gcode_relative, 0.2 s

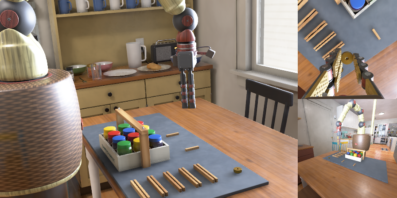R 578 -58 255, 1 0 -100, 43 90 0, 24. Camera 224 -1235 608, 17 95 -26, 98 -20 -7

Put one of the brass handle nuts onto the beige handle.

G91 G1 X-44.7 Y11.2 Z-1.2 A0.1 B0.0 C0.7 S15.3
